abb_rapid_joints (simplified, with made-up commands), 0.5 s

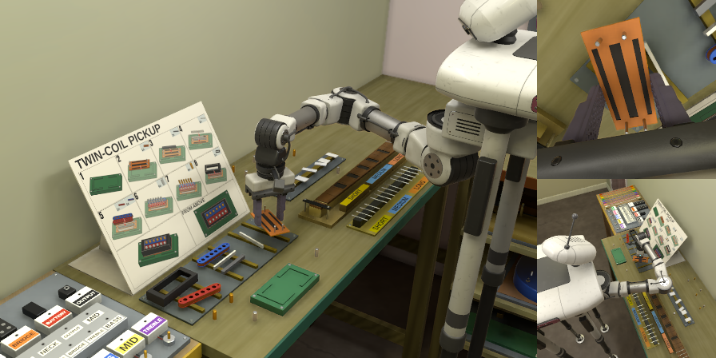R joints 25 93 -82 119 -84 96 -55, 588 241 78, 0 0 -100, 51 86 0, 49. Torso joints 659. Base. Camera -175 1440 910, 48 -75 -45, -83 -55 3
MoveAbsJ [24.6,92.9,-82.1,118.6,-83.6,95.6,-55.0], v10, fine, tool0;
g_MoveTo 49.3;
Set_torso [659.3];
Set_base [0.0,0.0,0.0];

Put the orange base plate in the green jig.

MoveAbsJ [14.7,94.9,-82.9,120.2,-82.1,93.5,-20.6], v200, fine, tool0;
g_MoveTo 41.5;
Set_torso [661.5];
